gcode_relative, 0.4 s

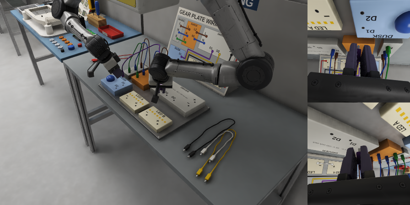R 23 -122 115, 31 34 -89, -74 67 0, 11. L -57 98 119, 44 -12 -89, 26 97 0, 11. Base. Camera -530 -781 714, 48 62 -62, 78 -62 -1

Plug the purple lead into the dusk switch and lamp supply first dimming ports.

T1 G91 G1 X27.3 Y-1.0 Z-15.5 A0.0 B0.0 C1.9 S0.0
T2 G91 G1 X-18.4 Y-10.8 Z-7.7 A-0.1 B0.0 C15.5 S0.0
